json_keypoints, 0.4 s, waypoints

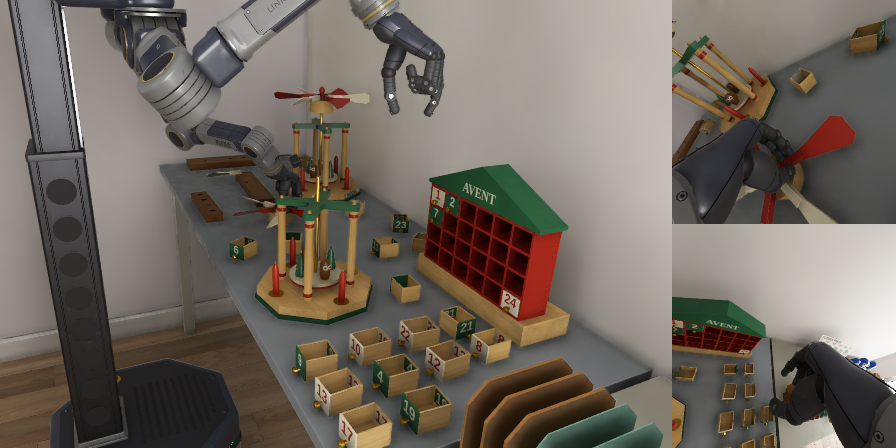R 404 -623 443, 0 0 -100, 86 -50 0, 22, tips 15 21 124, 15 73 126, 7 43 74, -10 40 66, -21 39 59. L 451 29 52, 1 0 -100, -85 -53 -1, 10, tips 15 -34 124, 24 -59 126, 6 -59 125, -10 -43 56, -22 -42 51. Base. Camera -63 -1313 568, 41 83 -37, 90 -43 4
{"right": {"points": [403.9, -622.7, 562.9, 385.4, -612.1, 442.9, 421.9, -633.3, 442.9], "thumb": [14.9, 20.8, 124.2], "index": [15.0, 73.0, 125.6], "middle": [6.5, 43.2, 73.8], "ring": [-9.7, 40.2, 65.8], "little": [-21.4, 38.8, 59.2]}, "left": {"points": [450.2, 28.8, 171.5, 438.8, 20.7, 51.4, 464.2, 36.4, 51.6], "thumb": [15.3, -34.4, 124.0], "index": [24.4, -59.2, 125.6], "middle": [5.6, -59.1, 125.5], "ring": [-10.3, -42.8, 56.1], "little": [-21.9, -41.6, 50.7]}, "base": [0.0, 0.0, 0.000]}

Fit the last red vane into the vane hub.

{"right": {"points": [403.9, -622.5, 563.0, 385.3, -611.9, 443.1, 422.1, -633.2, 443.0], "thumb": [14.9, 20.9, 124.2], "index": [15.5, 72.9, 124.8], "middle": [6.5, 43.3, 74.0], "ring": [-9.8, 40.2, 65.4], "little": [-21.2, 38.8, 59.3]}, "left": {"points": [450.4, 29.0, 171.7, 436.8, 19.5, 51.6, 466.7, 38.0, 51.9], "thumb": [15.3, -32.2, 124.0], "index": [24.4, -62.2, 125.6], "middle": [5.6, -61.1, 125.5], "ring": [-10.3, -41.3, 60.1], "little": [-21.4, -40.1, 53.7]}, "base": [-0.1, 0.0, 0.000]}
